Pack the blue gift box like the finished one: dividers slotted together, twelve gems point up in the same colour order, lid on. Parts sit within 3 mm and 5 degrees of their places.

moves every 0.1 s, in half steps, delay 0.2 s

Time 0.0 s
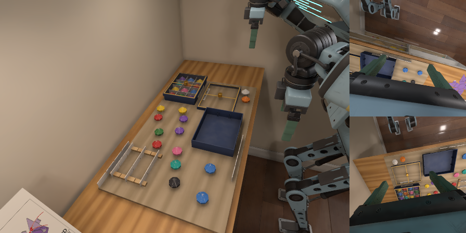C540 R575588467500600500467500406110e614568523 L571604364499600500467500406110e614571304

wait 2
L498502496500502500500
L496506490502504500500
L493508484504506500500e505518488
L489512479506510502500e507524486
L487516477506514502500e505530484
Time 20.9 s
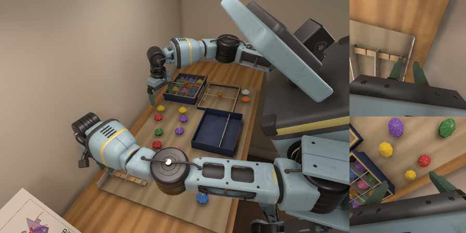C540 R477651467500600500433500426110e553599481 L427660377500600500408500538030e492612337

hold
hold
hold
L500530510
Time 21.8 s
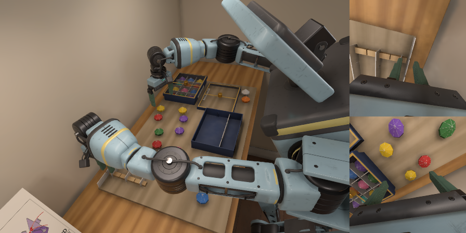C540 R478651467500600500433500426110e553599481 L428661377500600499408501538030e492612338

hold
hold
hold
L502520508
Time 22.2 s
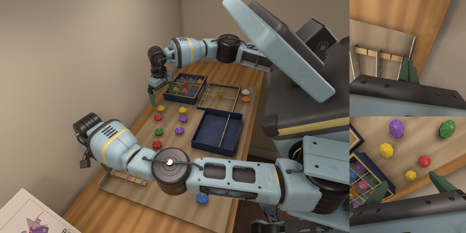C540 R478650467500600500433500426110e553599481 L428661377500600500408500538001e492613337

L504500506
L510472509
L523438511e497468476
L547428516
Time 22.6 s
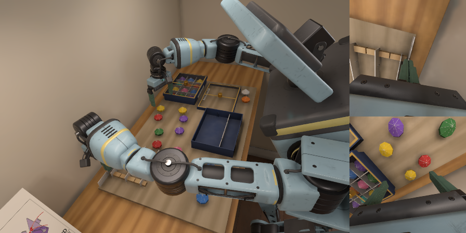C540 R477651467500600500433500426110e553599481 L428660379500600500408500538001e492613337

L569446523
L584470530502500498500
L592488534
L596498533
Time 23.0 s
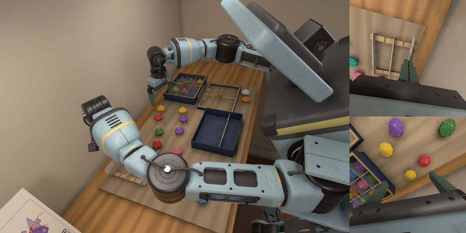C540 R477651467500600500433500426110e553599481 L440647383499600501408499538001e491608329

L598500535502498498500e499510482
L600504535e500510490
L600506535502500498500e500510496
L598506535e500510504
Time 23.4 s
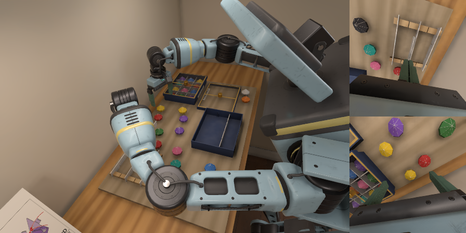C540 R477651467500600500433500426110e553599481 L460646391500600502407499538001e491610322

L598504535502500496500e500498510
L598504537e501484514
L598504535e501486520
L598504535502500498500
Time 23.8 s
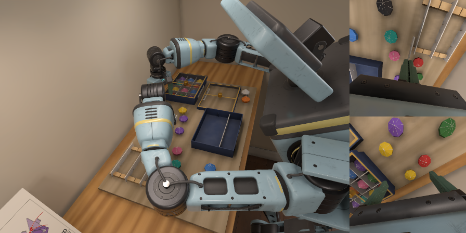C540 R477651467500600500433500426110e553599481 L482647398501600503407500538001e491611322

L598504535
L596504535
L596504535
L590504534502500498500
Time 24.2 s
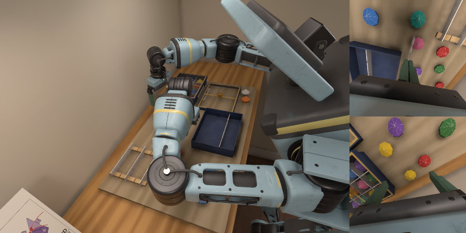C540 R477651467500600500433500426110e553599481 L504648406501600503407500538001e491610329

L581504528e508496548
L565502523e508492540
L543500514
L522500509
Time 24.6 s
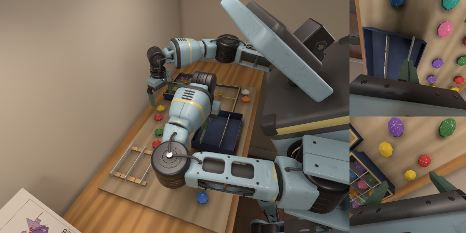C540 R477651467501600500433500426110e553599481 L523649413501600504407500538001e493610340

L508502504
hold
hold
hold
hold
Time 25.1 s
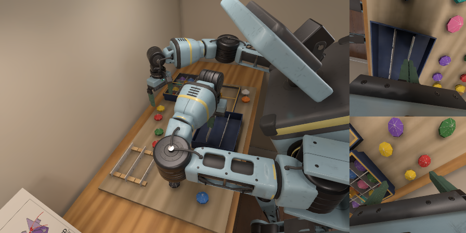C540 R477651467500600500433500426110e553599481 L527649415502600504407500538001e494610344

L498502500
L494506502500500502500
L496512502
L500516500
L498512494
L496504490
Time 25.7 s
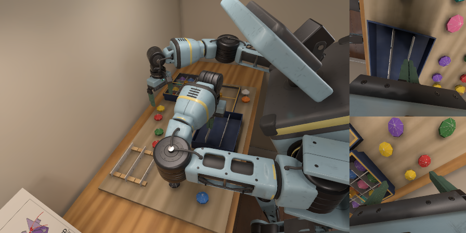C540 R477651467500600500433500426110e553599481 L526651415501600504407499538001e494610344

L496502492496500502500
L498504498492500502500
L500512502494500502500
L500520502
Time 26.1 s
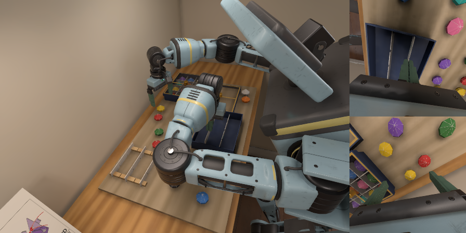C540 R477651467500600500433500426110e553599481 L526652414500600502407499538001e494611343

L500524500
L502522500
L500522500
L500522500
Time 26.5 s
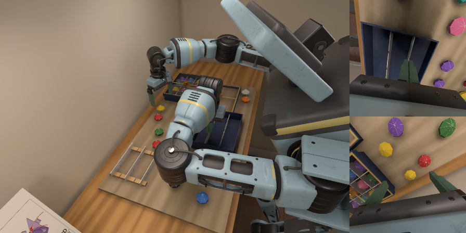C540 R477651467500600500433500426110e553599481 L526657414499600500407499538001e494613345

L500518500
L500512500
L500510500
hold
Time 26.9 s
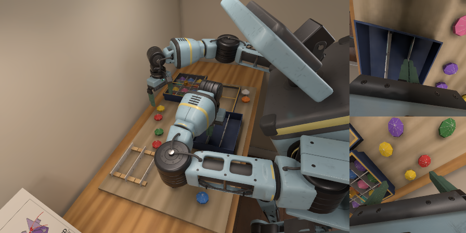C540 R477651467500600500433500426110e553599481 L526660414499600501407499538001e494615344

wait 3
L500512500500500500529
hold
hold
L500500500
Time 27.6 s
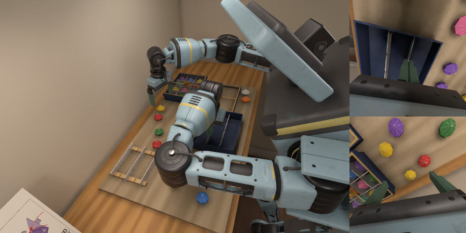C540 R477651467500600500433500426110e553599481 L526661414499600501407499538009e494615344

hold
hold
L500488500
L498470500
L490462494
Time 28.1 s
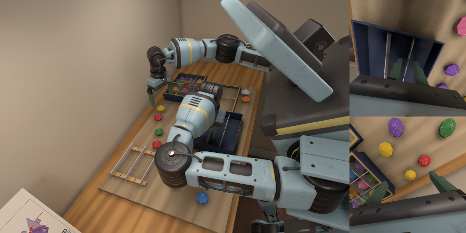C540 R477651467500600500433500426110e553599481 L526661414499600501407499538030e494616344

L477468485
L455480472
L430492457e487494437
L417500446e488498424
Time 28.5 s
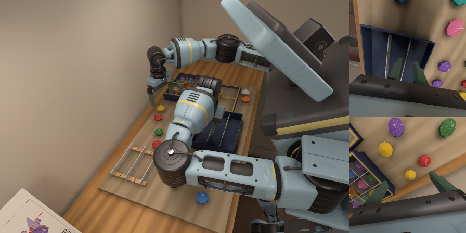C540 R477651467500600500433500426110e553599481 L523655413499600501407499538030e493612342

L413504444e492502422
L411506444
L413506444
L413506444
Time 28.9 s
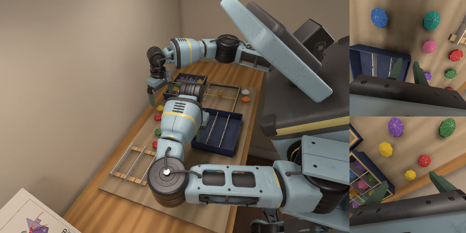C540 R477651467500600500433500426110e553599481 L504654400499600501407499538030e491612323

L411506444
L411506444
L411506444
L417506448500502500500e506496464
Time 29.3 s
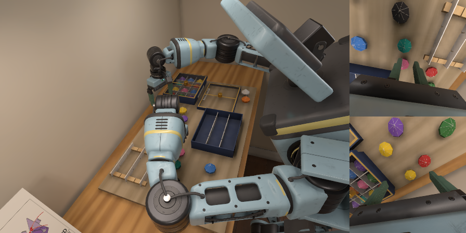C540 R477651467500600500433500426110e553599481 L484655387500600501407499538030e492614310

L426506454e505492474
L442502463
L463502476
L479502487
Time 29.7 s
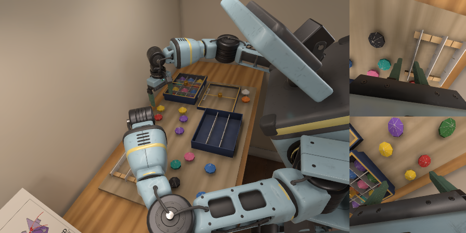C540 R477651467500600500433500426110e553599481 L467656376500600501408500539030e493613304

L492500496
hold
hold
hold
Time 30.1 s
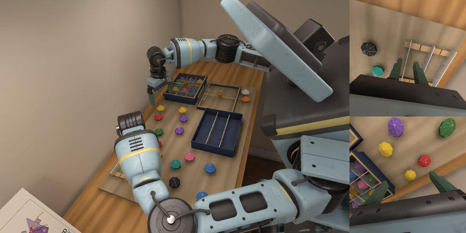C540 R477651467500600500433500426110e553599481 L463657373500600501408500539030e493613303

hold
L502510504
L506520508
L508530510498498500500
L509534512
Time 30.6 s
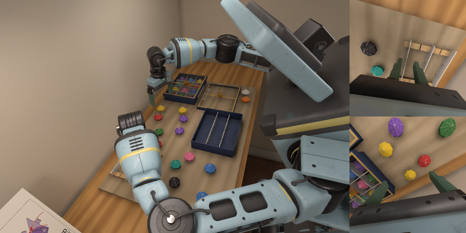C540 R477651467500600500433500426110e553599481 L463657374500600501408500539030e493613303

L506530510
L504520506
hold
hold
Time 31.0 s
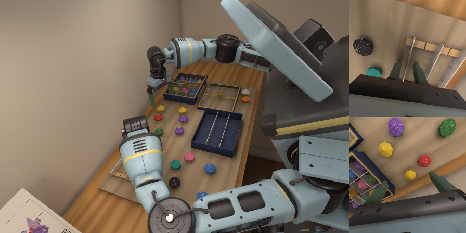C540 R477651467500600500433500426110e553599481 L465664376500600500407500538030e493617305

hold
L500500500
hold
hold
L500500500500500500470
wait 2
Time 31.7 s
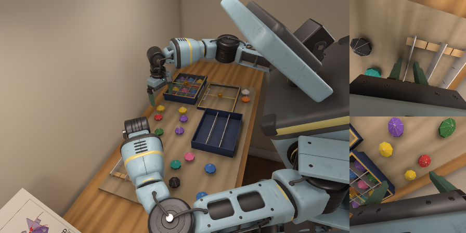C540 R477651467500600500433500426110e553599481 L465665377500600500407500538030e493617305

hold
hold
hold
L500490500
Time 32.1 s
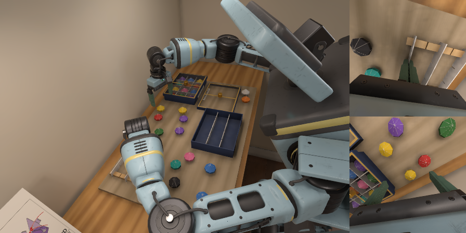C540 R477651467500600500433500426110e553599481 L465665377500600500407500538001e493617305

L500470500
L504450504500496500500
L512436507500490500500
L527440513500482500500e498470506
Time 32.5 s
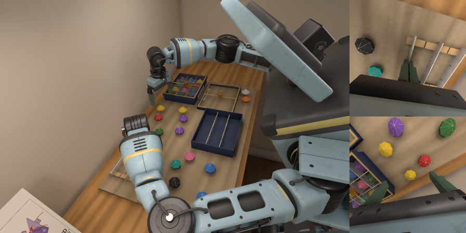C540 R477651467500600500433500426110e553599481 L465661376500600500407500537001e493616305

L543460520502474500500e498476506
L551482524502468500500
L553494523500464500500
L553500525500464498500
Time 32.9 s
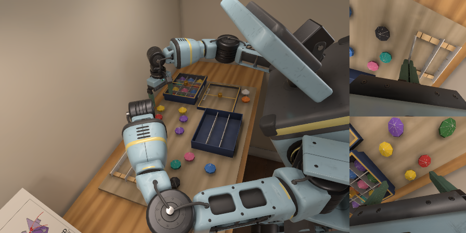C540 R477651467500600500433500426110e553599481 L473650380499600501403499522001e492610306

L555502525502464498500
L555502525502464500500
L555502523500464500500
L555504523500464500500
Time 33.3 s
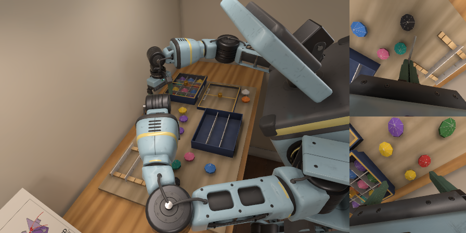C540 R477651467500600500433500426110e553599481 L486650386499600502400499491001e492611310

L555504525500464500500
L553504525502464500500
L553502523502464500500e499490528
L555502523502464498500
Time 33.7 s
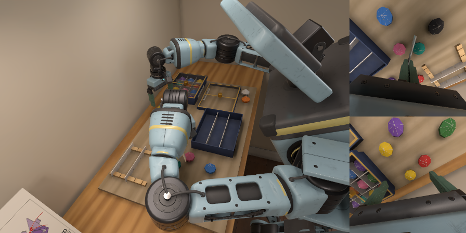C540 R477651467500600500433500426110e553599481 L498651392498600502407499464001e491611316

L555502525500464498500
L555504525500464500500
L553502525502464500500
L553502523502464500500
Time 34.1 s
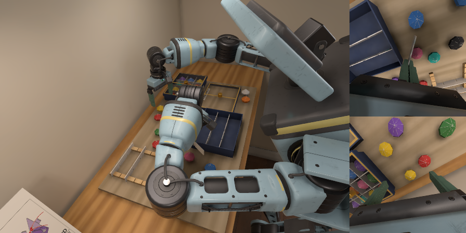C540 R477651467500600500433500426110e553599481 L509651397498600502418499443001e491610321

L553502523500464500500
L553502525500464500500
L553504525500464500500
L551504522502466500500
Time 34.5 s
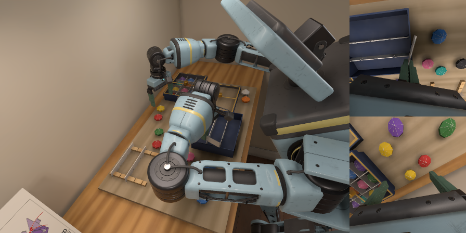C540 R477651467500600500433500426110e553599481 L521652402497600502437499423001e491609330

L545502520502470500500
L535500514500476500500e508490534
L525500511500484500500e505490522
L514500505
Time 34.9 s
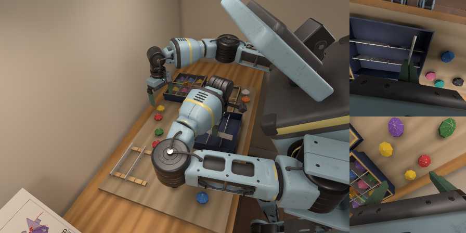C540 R477651467500600500433500426110e553599481 L531652407496600502457500410001e493609340

L504500502
hold
hold
L500500500500498500500
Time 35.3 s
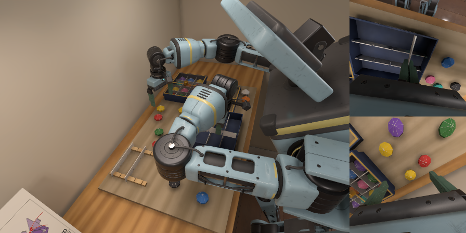C540 R477651467500600500433500426110e553599481 L534652408496600502462500408001e494607344

hold
hold
L496502498
L494506498
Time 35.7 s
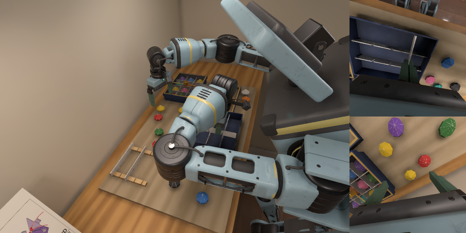C540 R477651467500600500433500426110e553599481 L534652408496600502463500407001e494607344

L496512498500498502500
L498514498
L504510498500500500500
L508504498
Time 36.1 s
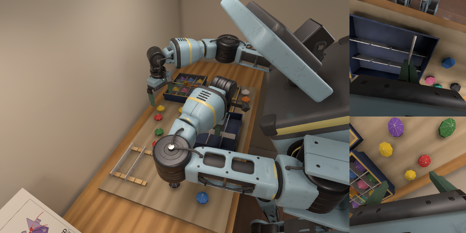C540 R477651467500600500433500426110e553599481 L533654408495600502463500407001e494608343

L506504498498500496500
L502506500496500492500
L498512500
L498518500500500498500
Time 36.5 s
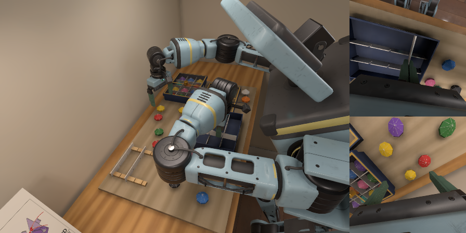C540 R477651467500600500433500426110e553599481 L534656407497600501463499407001e494609343

L500522500
L500522500
L500522500
L500522500
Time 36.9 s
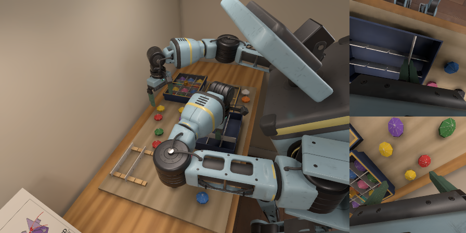C540 R477651467500600500433500426110e553599481 L534660408499600500463500407001e493612343

L500518500
L500516500
hold
L500504500
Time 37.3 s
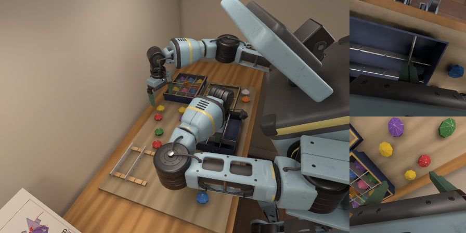C540 R477651467500600500433500426110e553599481 L534664408499600500463499407001e494615343

hold
hold
hold
L500504500500500500529
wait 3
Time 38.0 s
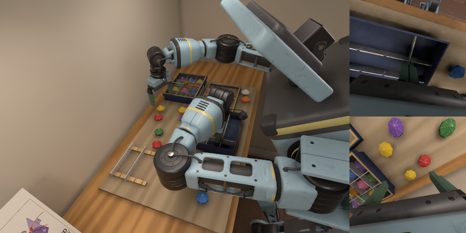C540 R477651467500600500433500426110e553599481 L534664408499600500463500407005e494615342

hold
hold
L500488500
L500468500
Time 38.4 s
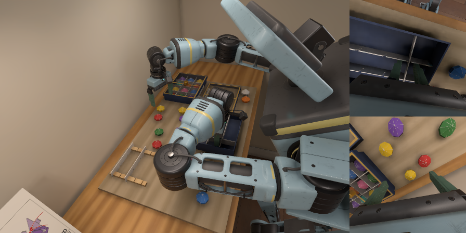C540 R477651467500600500433500426110e553599481 L534665408499600500463500407030e494616342

L500454500
L498448500
L492458498500504500500
L480478497500508500500
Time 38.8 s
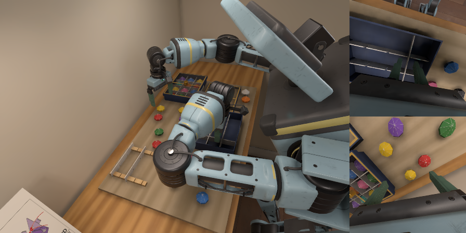C540 R477651467500600500433500426110e553599481 L534657408499600500463500407030e493612343

L462494492500516500500e495490474
L441500487500528500500e492498460
L427502484500534500500e492506454
L421504484500536500500
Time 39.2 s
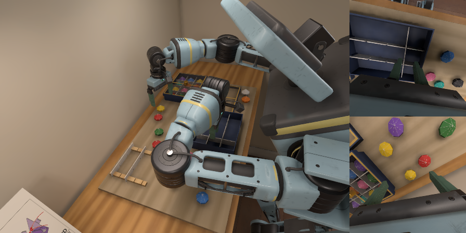C540 R477651467500600500433500426110e553599481 L527653406499600500454500411030e493609340

L421502484500536500500
L421502484500536500500
L421504482500536500500
L421504482500536500500
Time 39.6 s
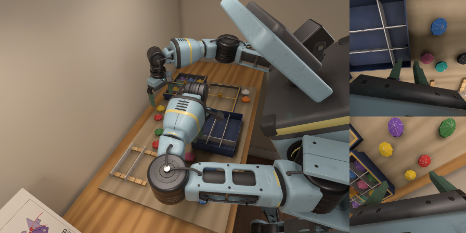C540 R477651467500600500433500426110e553599481 L510653402500600500432500427030e491610330

L421504482500538502500
L421502484500538502500
L421502484500536502500
L421504482500536500500e499494488
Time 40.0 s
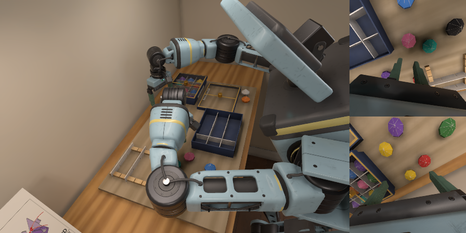C540 R477651467500600500433500426110e553599481 L493654398500600500414500449030e491612323

L423504484500536500500e500492492
L421502484500536502500
L421502484500536502500
L421502482500538500500
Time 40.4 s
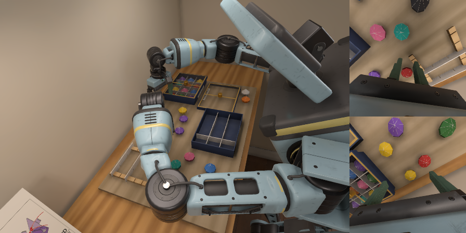C540 R477651467500600500433500426110e553600481 L475655394500600500403500474030e491611320

L421502482500538500500
L421502484500536502500
L421502484500536502500
L421502484500536502500
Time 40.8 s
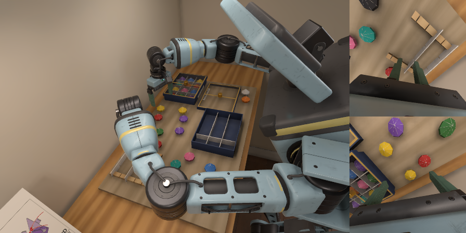C540 R477651467500600500433500426110e553599481 L456655390501600500400501505030e491611322

L425502484500536502500
L433502485500532502500
L447502489500524502500
L466500494500516502500
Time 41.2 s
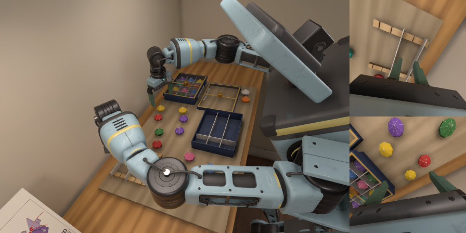C540 R477651467500600500433500426110e553599481 L440656386501600500405501531030e491610330

L482500497500510502500
hold
hold
hold
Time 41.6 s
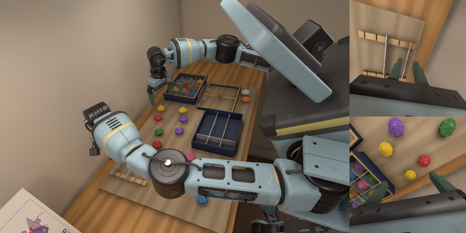C540 R477651467500600500433500426110e553599481 L435656385500600500408500538030e492610333

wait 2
L502508506
L507520512e498502508
L509530516
L511534517
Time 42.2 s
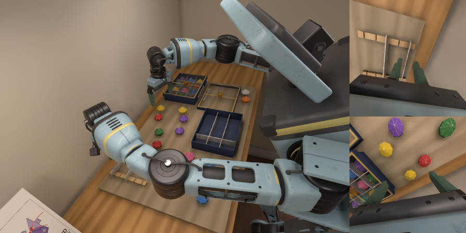C540 R477651467500600500433500426110e553599481 L435657386500600500408500538030e492610334

L509532514
L504518510
L504508504
hold
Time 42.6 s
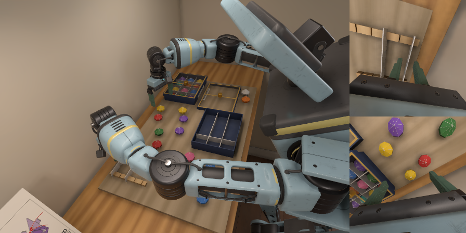C540 R477651467500600500433500426110e553599481 L437663389500600500408500538030e492613334

hold
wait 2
L500500500500500500470
hold
hold
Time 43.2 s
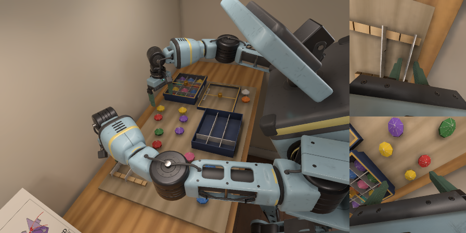C540 R477651467500600500433500426110e553599481 L437664389500600500408500538030e492613334

hold
hold
hold
L500490500
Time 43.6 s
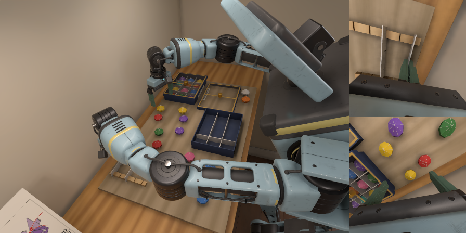C540 R477651467500600500433500426110e553599481 L437664389500600500408500538001e492613334

L500470500
L508448504500496500500
L521432511500490500500
L541438518500482500500
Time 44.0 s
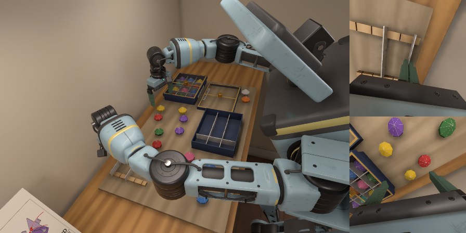C540 R477651467500600500433500426110e553599481 L437661389500600500408500538001e492612334

L563460527500472500500e499482476
L580482532502466498500e497492476
L584494532502464498500
L584498534500464500500
